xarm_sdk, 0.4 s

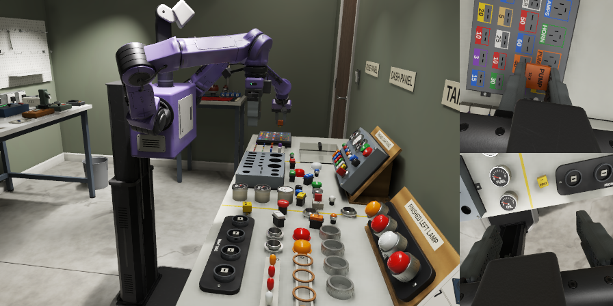R 430 -311 304, 0 0 -100, 0 -100 0, 94. L 486 533 127, -1 42 -91, 100 1 -1, 27. Base. Camera 535 -1384 520, -16 94 -29, 99 17 1
right.set_servo_cartesian([430.2, -310.5, 304.0, -180.0, -0.1, 0.0])
right.set_gripper_position(850)
left.set_servo_cartesian([486.3, 532.7, 126.5, -179.2, -24.9, 90.0])
left.set_gripper_position(242)
base.move(0.0, 0.0, 0.0)

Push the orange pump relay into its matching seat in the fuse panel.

right.set_servo_cartesian([430.4, -310.5, 303.9, -180.1, 0.0, 0.0])
left.set_servo_cartesian([514.7, 553.9, 73.2, -179.6, -25.2, 90.0])
left.set_gripper_position(0)
